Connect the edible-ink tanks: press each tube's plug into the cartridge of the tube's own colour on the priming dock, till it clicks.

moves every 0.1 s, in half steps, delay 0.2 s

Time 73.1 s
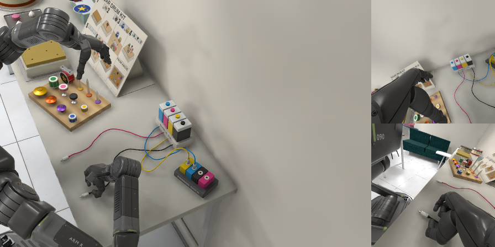C546 R441787443471594480443500582011t517528606i517565608m507543574r490540566l479539559e476755359 L443700501500600500436500423096t515512623i521394624m504394625r487393622l472396602e370695516

R489520495
hold
hold
Rt500502500i500498500
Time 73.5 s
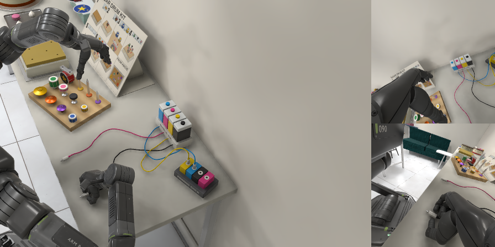C546 R438792441472594481444500583011t518529606i517565607m507543574r490540566l479539559e474753356 L443700501500600500436500423096t515512623i521394624m504394625r487393622l472396602e370695516

Rt500505500i501495500
hold
Ri501495500
R498500500i500496500
Ri500496501
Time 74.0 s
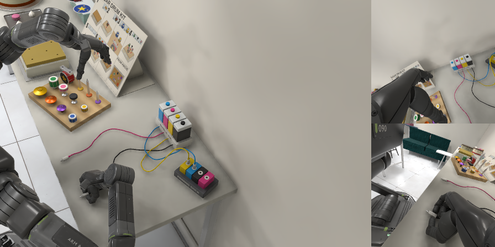C546 R438792441472594481444500583006t518532606i518561607m507543574r490540566l479539559e474753356 L443700501500600500436500423096t515512623i521394624m504394625r487393622l472396602e370695516

Rt499502501i500496501
Ri500501500
Rt501508496i502493495m500500499r500500499
Rt502517490i503484489m500500497r500500497l500500498
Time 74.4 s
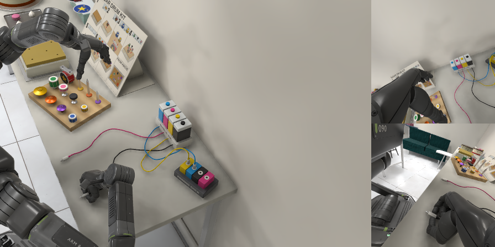C546 R438792441472594481444500583002t518533606i518557608m507543574r490540566l479539559e474753356 L443700501500600500436500423096t515512623i521394624m504394625r487393622l472396602e370695516

Rt503522485i505478484
Rt502518489i503482488m500500497r500500497l501500497
Ri503482489m500500497r500500497
Rt502517490m500500497r500500497l501500498
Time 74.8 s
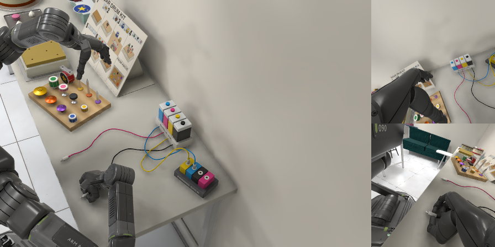C546 R438792441472594481444500583000t518536605i519556607m507543571r490540563l479540557e474753356 L443700501500600500436500423096t515512623i521394624m504394625r487393622l472396602e370695516

Rm500500497r500500497l500500498
Rt503520488i504481487m500500497r500500497l500500498
R500490500502500498500t503522485i505479484m500500497l500500498
R500474500507498495500m500500497r500501498l500501498
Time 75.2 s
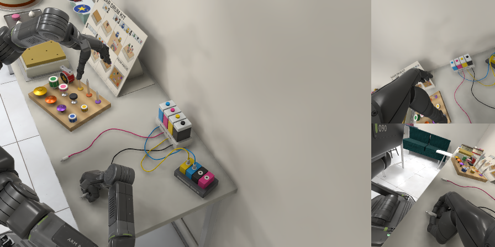C546 R438792441472594481444500583000t518537605i519556607m507544568r491540560l479540554e474753356 L443700501500600500436500423096t515512623i521394624m504394625r487393622l472396602e370695516

R506454501515496489500t503520487i504480486m500500497l500501498
R516436502522494484500t503516490i504483489r499501498l500501498
R534434504527492479500t502512493i503487492m500501497r499501498l500501498
R557442509530490478500t502509495i502490494m500501498
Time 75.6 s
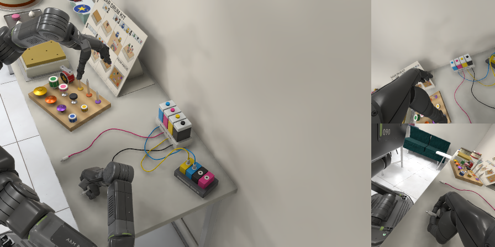C546 R439787442477596487442497582000t518537605i519556607m507544564r491540558l479541552e474751354 L443700501500600500436500423096t515512623i521394624m504394625r487393622l472396602e370695516

R575456515532490476500t501510494i502489493m500502499r500501499l500501499
R588466518532490476500t501509495i502490494r500502500
R593472517532490476500
R593474517532490476500t502510495i498490494m500500501
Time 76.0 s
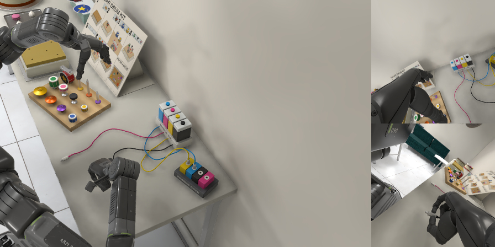C546 R452776444492599506436490576000t518536606i523556607m507545562r490541556l478542550e473741350 L443700501500600500436500423096t515512623i521394624m504394625r487393622l472396602e370695516

R593474517532490474500
R593474517532490474500
R594474519532490474500
R592476519532490474500
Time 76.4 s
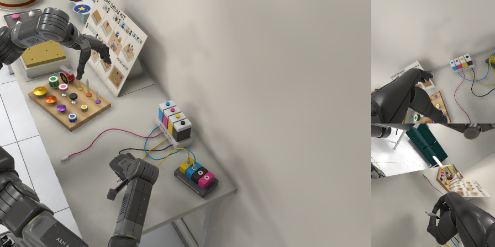C546 R471771448506596527429485569000t518536605i519556607m507545562r490543556l478542550e471735347 L443700501500600500436500423096t515512623i521394624m504394625r487393622l472396602e370695516

R594476519532490474500
R593476517532490474500e509524514
R593476517532490474500e512534521
R594474519532490474500
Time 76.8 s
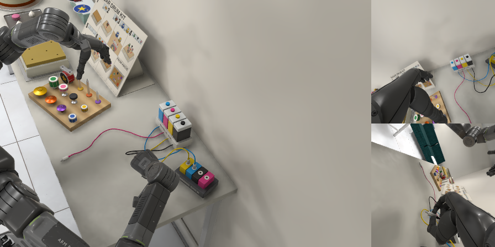C546 R490767453519586548422483561000t518536605i519556607m507545563r490543556l478542550e472738348 L443700501500600500436500423096t515512623i521394624m504394625r487393622l472396602e370695516

R592476519532492474500
R592478519532492474500t502510495
R593482517532490474500
R590488518532490474500
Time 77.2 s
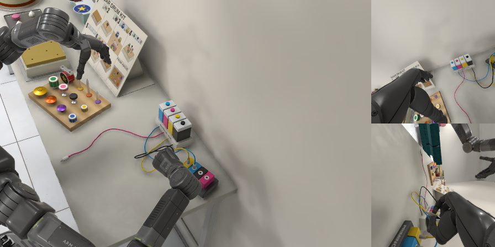C546 R507762457527572564417484553000t518536605i519556607m507545563r490543556l478542550e474746354 L443700501500600500436500423096t515512623i521394624m504394625r487393622l472396602e370695517

R582504516532492476500t502512493i502488492
R571524514530492476500t502515492i503486491
R555536510525492479500
R539534509520494482500
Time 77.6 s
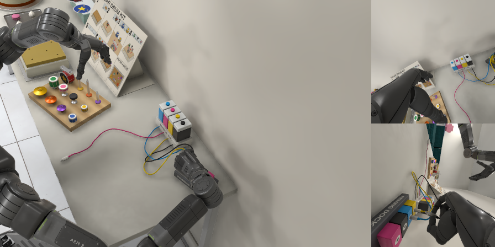C546 R527761461532548582410487543000t518536605i520556607m507545563r490543556l478542550e478757366 L443700501500600500436500423096t515512623i521394624m504394625r487393622l472396602e370695517

R523522505513498489500t502511494i501489493m500500499r500501499
Rt502509495i502490494
R500500500t502510495
R496498499500500500500i497490494m500500501
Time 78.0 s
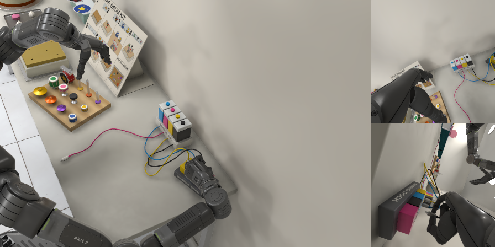C546 R535766463533534588408492538000t518536606i523555607m507545562r490543556l478542550e479763374 L443700501500600500436500423096t515512623i521394624m504394625r487393622l472396602e370695517

R496498499
hold
hold
hold
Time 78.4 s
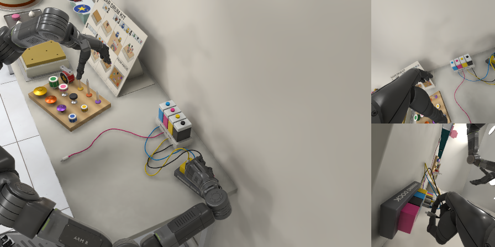C546 R535767463533534588408492538000t518536606i522556607m507545563r490544555l478542550e479764374 L443700501500600500436500423096t515512623i521394624m504394625r487393622l472396602e370695517

R496506499499500496500e500498498
R498514500500500492500e499500496
R498518500
R498512500
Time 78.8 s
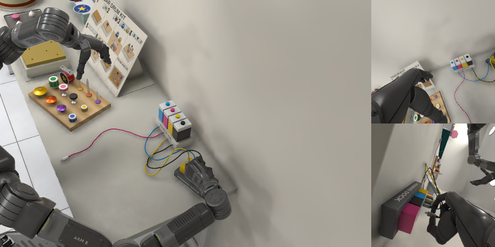C546 R535768463534534588408493538000t518536606i522556607m507545563r490544555l478542550e478763374 L443700501500600500436500423096t515512623i521394624m504394625r487393622l472396602e370695517

R496508499
R496508499t503510494l500500501
R498512500
R500518500t504512493i499488492
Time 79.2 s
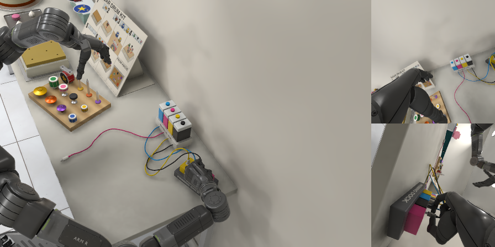C546 R535770463534533588408495538000t518536606i522556607m507545563r490544555l478542550e478764373 L443700501500600500436500423096t515512623i521394624m504394625r487393622l472396602e370695517

R500526500t505514492i500486491
R500530498t505517490i500484489
R498528498t506519489i503483488
R498526500t505520487i505481485
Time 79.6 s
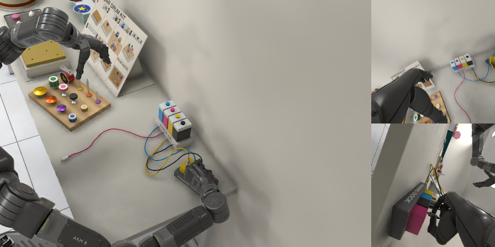C546 R536771463535532588408495538000t516536605i519556608m507545563r490544555l478542551e478765374 L442700501500600500436500423096t515512623i521394624m504394625r487393622l472396602e370695516

Rt506522486i505479483
hold
Rt507521486
hold
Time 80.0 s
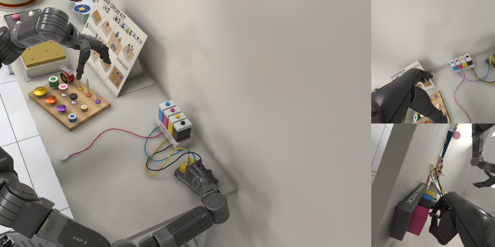C546 R535772463534532588408495538000t514537604i519556607m507545563r490544555l478542551e478765375 L442700501500600500436500423096t515512623i521394624m504394625r487393622l472396602e371695516

R500518498
R500512498
R498502500
R498492500
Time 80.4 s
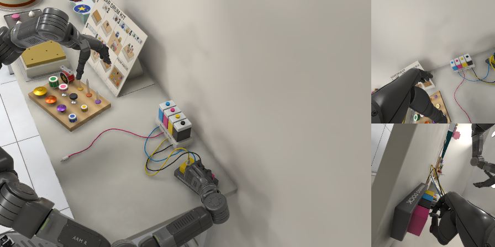C546 R535772463534532588408495538000t513538604i519556608m507545563r490544555l478542551e478765375 L443700501500600500436500423096t515512623i521394624m504394625r487393622l472396602e371695516

R498480500
R496472499
R494466501t506520487i505480485
R494472501t505516491i504483489m500500499l500500499
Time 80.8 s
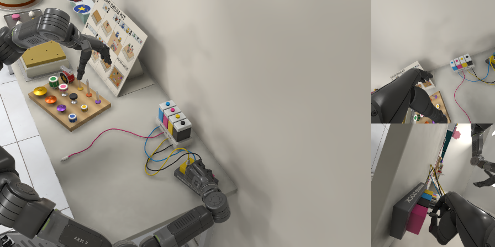C546 R536771463534533588408495538000t515537605i519556607m507545563r490544555l478542551e478765374 L443701501500600500436500423096t515512623i521394624m504394625r487393622l472396602e371695516

R496480499t504512494i503487492m500500498r499501499l500501499
R496490499t504509496i502490494
Rr499500500l501500500
Rt503509495m500500501r500499500
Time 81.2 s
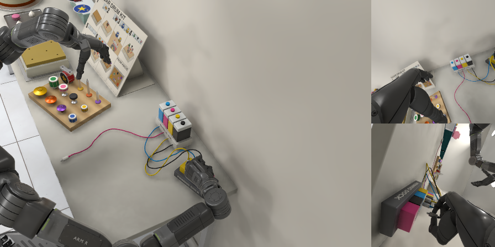C546 R535766463534533588408495538000t515537605i519556608m507545562r490544555l477543550e478763374 L443700501500600500436500423096t515512623i521394624m504394625r487393622l472396602e370695516

hold
hold
hold
hold
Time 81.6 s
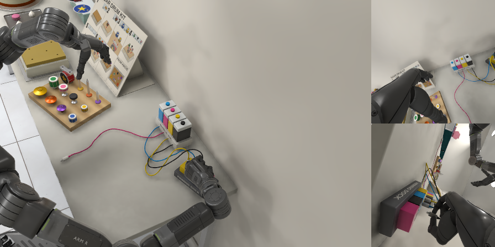C546 R535766463534533588408495538000t516536605i519556608m507545562r490543555l478542550e478763374 L443700501500600500436500423096t515512623i521394624m504394625r487393622l472396602e370695516

hold
R498504502507500497500
R497512503516500493500
R497518503520500492500
R495516503520500494500e490522500
R496512501511500496500t501510495r500500501e494514501
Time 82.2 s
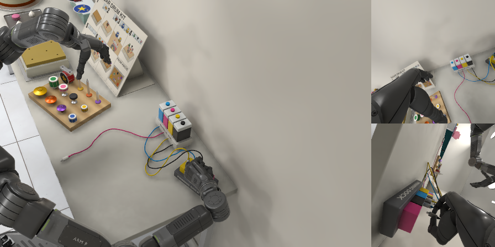C546 R535767463535528589408495538000t516536605i519556608m507546562r490543555l478542550e478765374 L443700501500600500436500423096t515512623i521394624m504394625r487393622l472396602e370695517

R496510501505500497500e498508502
R498508500
R498508500
R498510500t501511494i502488492
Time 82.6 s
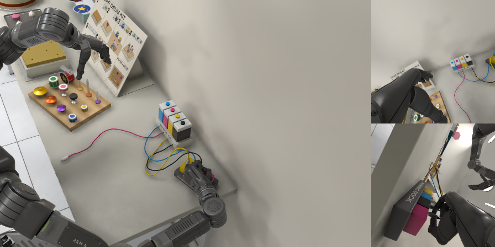C546 R535770464536519592407494537000t515536605i519556608m507546562r490543556l478542550e476768373 L443700501500600500436500423096t515512623i521394624m504394625r487393622l472396602e370695517

R498508502t502514492i503486490
Rt503516491i503484489
R500504500t504518489i501483488
Rt505520487i503481486
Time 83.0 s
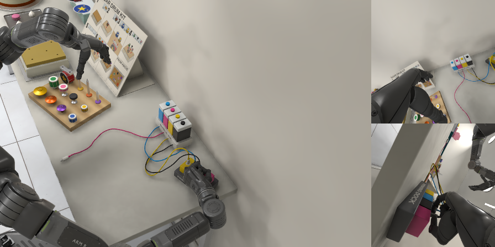C546 R535772464535519592407494537000t514536605i521556607m507546562r490543556l478542550e476769374 L443700501500600500436500423096t515512623i521394624m504394625r487393622l472396602e370695516

Rt506522485i505478483
hold
R498504500
R500510498
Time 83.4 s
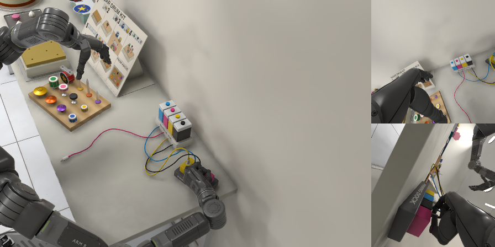C546 R535772463535519592407495537000t513537605i519556608m507546562r490543556l478542550e476769374 L443700501500600500436500423096t515512623i521394624m504394625r487393622l472396602e370695516

R500516498
R503520497
R502522498
hold
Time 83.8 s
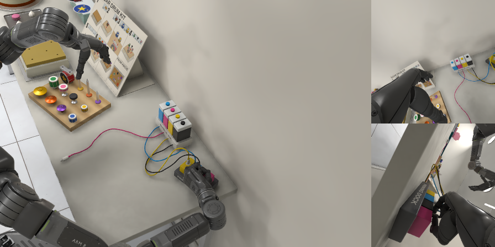C546 R535773463535518592407494537000t512538604i519556608m507546562r490543556l478542550e476770374 L442700501500600500436500423096t515512623i521394624m504394625r487393622l472396602e370695516

hold
Rt510520486
hold
R503516497
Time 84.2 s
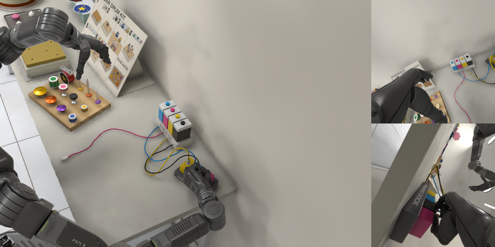C546 R535773463535518592407494537000t511538604i519556608m507546562r490543556l478542550e476770374 L442700501500600500436500423096t515512623i521394624m504394625r487393622l472396602e371695516

R507516495
R510516492
R508518494
R505518495
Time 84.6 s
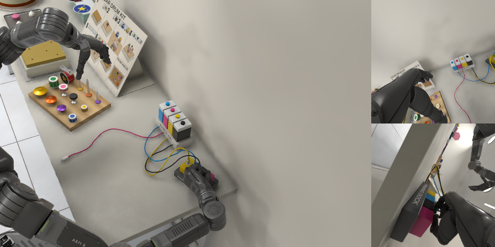C546 R535773463535518592407494537000t513538604i519557608m507546562r490543556l478542550e476770374 L442700501500600500436500423096t515512623i521394624m504394625r487393622l472396602e371695516

hold
hold
hold
R500506498
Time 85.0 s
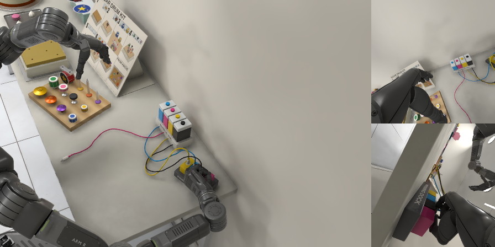C546 R536774463535518592407494537000t514538605i519557608m507546562r490543556l478542550e476770375 L442700501500600500436500423096t515512623i521394624m504394625r487393622l472396602e371695516

R498498500
R496494499
R496492499
hold
hold
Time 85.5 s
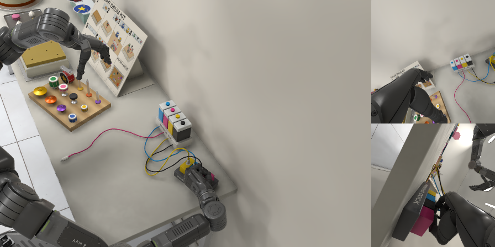C546 R536773463536519592407494537000t515537605i519556608m507546562r490543556l478542550e476770374 L443701501500600500436500423096t515512623i521394624m504394625r487393622l472396602e371695516

hold
hold
hold
Rt502512493i502488492
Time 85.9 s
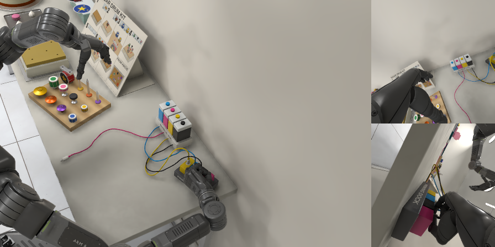C546 R536773463536519591407495537000t516537605i519556608m507546562r490543556l478542550e476770374 L443700501500600500436500423096t515512623i521394624m504394625r487393622l472396602e370695516

Rt499500500i500499500
Rt500499500i500501500
Rt500498500i499501500
Rt500498499i499501499
Rt500497499i499502499
